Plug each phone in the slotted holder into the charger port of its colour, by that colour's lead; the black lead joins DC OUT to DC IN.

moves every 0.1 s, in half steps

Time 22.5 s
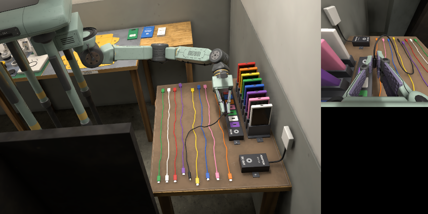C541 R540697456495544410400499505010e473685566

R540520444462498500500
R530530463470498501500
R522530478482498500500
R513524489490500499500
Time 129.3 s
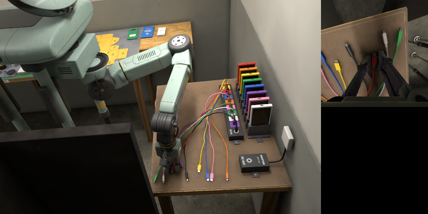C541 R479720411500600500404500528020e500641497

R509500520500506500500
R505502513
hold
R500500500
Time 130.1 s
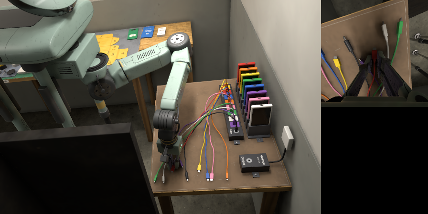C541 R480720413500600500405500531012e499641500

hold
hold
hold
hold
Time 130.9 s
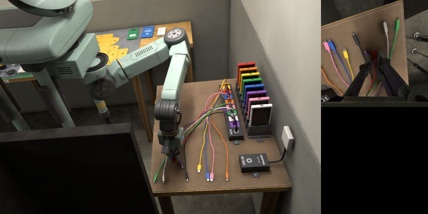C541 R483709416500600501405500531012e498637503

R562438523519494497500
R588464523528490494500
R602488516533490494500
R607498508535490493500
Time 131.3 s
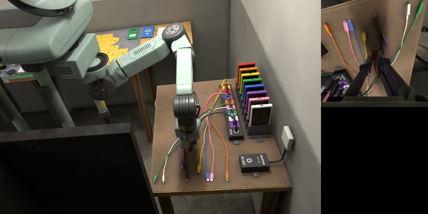C541 R502702420502598521403497524012e497630498

R608504506535490493500
R610504506534488491500
R610506506534488491500
R609504505534490491500
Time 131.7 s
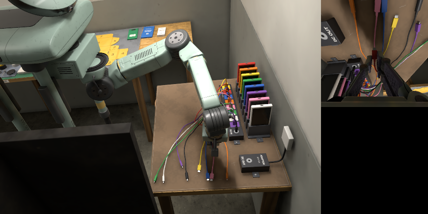C541 R524703421503590544401496515012e500630482

R609506505535492493500
R607508504535490493500e498516392
R589516497532492492500e493522390
R569518488528494489500e492538400
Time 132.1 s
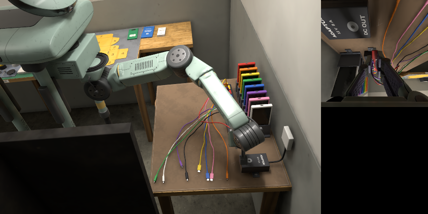C541 R544704421502577563400497507012e500634461

R541526483523496492500
R517528482515498494500
R504518482507500496500
R500506484499500498500
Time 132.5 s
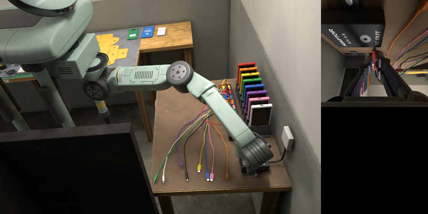C541 R548709417503571570400500505012e498642448

R500498487484500500500
R499494489469500501500
R500492491461500503500
R500492487458500502500
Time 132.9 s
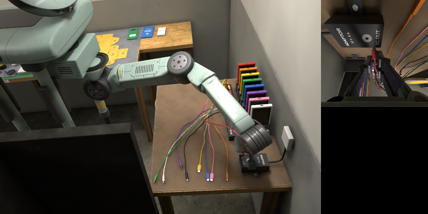C541 R548708417502584555400500505012e500638457

R500494484458500502500
R499496482456500503500
R499498485456500503500
R498498488458500502500e504504580
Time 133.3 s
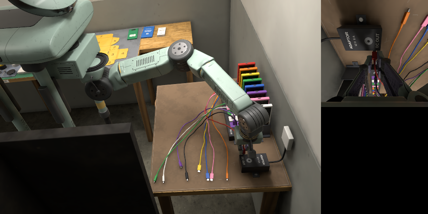C541 R548707415501596529400500505012e501635472

R497498490473500501500e503512553
hold
R498498496
R499494503
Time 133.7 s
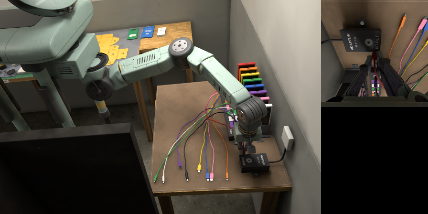C541 R548707415501598521400500505012e502636479

R500484504
R501476506
R500482504
R499492503
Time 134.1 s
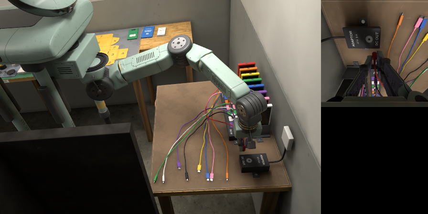C541 R548703416501598521400500505012e501634480

hold
hold
hold
R499474507
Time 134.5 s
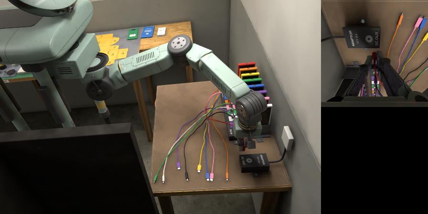C541 R548703416501598521400500505012e501634480

R500446516503500501500
R499418523
R498406530503500501500
R500398538504500500500
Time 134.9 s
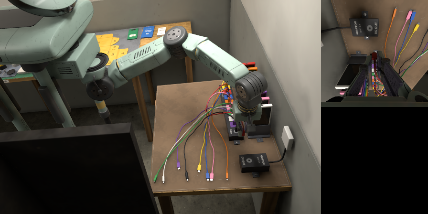C541 R548685421501598522400500505012e499626483

R501402545
R505410561504500500500
R509424575
R512440589504500500500
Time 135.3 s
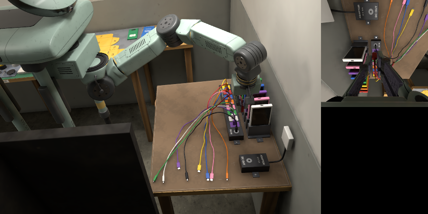C541 R549667435502597524400500505012e494617490

R515458596
R517476604503500501500
R519484608503500501500
R519490608503500501500
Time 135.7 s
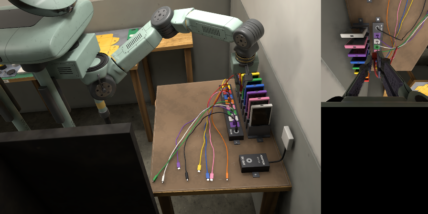C541 R553662457501597526400500505012e489614503

R519492608
R521494607503500501500
R521492607
R520492609
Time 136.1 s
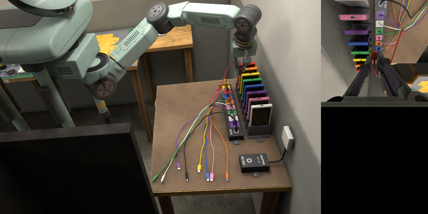C541 R557660480501596527400499505012e484614513

R519492608502500499500
R522496604
R525498605504500500500
R529508605
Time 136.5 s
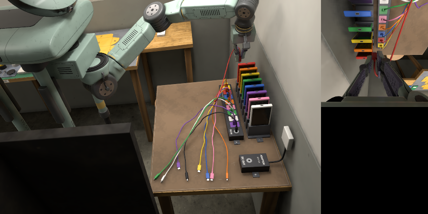C541 R562659502501596528400499505012e480615521

R533518598
R534538580
R532552555
R533546528
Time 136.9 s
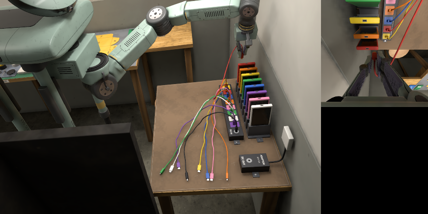C541 R569668517500596529400499505012e482621524

R534528509
R530514500
R521506500
R511500499
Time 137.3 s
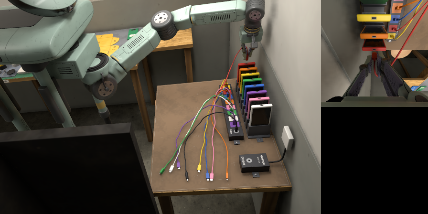C541 R574670518501596529400499505012e486624520

hold
hold
hold
hold
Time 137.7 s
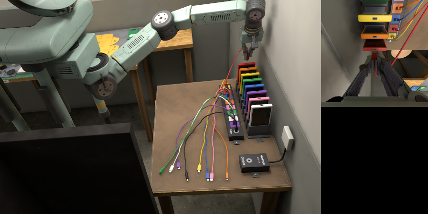C541 R574670518501596529400500505012e486624519

hold
hold
hold
R500504500
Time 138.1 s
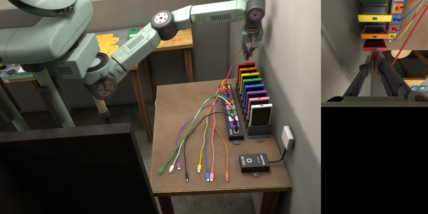C541 R574670518501596529400500505012e486624519

R498508501
R499512503
R499512503499500498500
R500512500
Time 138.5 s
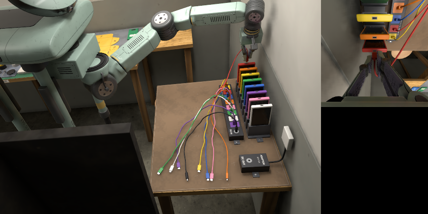C541 R574673518502596529400500505012e486625520

R500512500
R500512500
R498512501
R498514501
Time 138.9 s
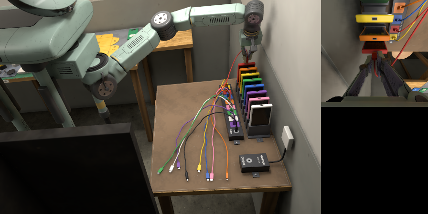C541 R574674518502596529400501505012e485626521

R500518500
R500522500
R501524502
R501526502
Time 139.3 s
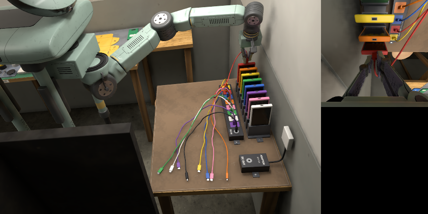C541 R574675518502596529400501505012e485626522

R500522500
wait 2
R501522502
hold
R501520502499500503510
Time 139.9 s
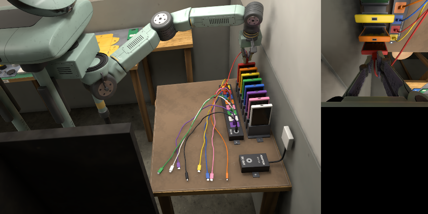C541 R574676518502596529400501505012e485626522

R500512500499500503509
R500502500
R500486500
hold
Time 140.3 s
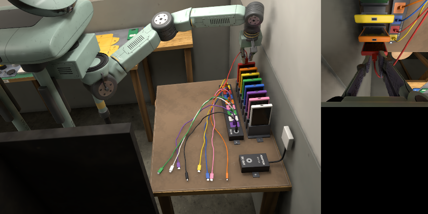C541 R574675518501596528400500505021e486626521

hold
hold
hold
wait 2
R499484480
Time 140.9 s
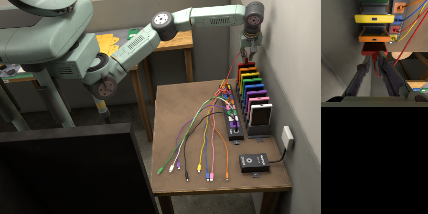C541 R574676518501596529400500505021e486626521

R497462461
R498432454
R497416456
R488422440498502501500
